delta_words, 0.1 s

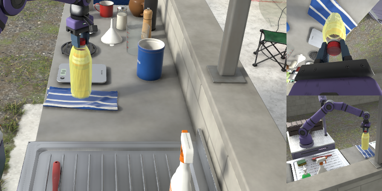R -198 724 1493, 0 100 0, -68 0 -73, 33. Camera 977, 4 54 84, 100 -7 0

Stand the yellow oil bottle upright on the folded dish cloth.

R right 1 up 1 close 10
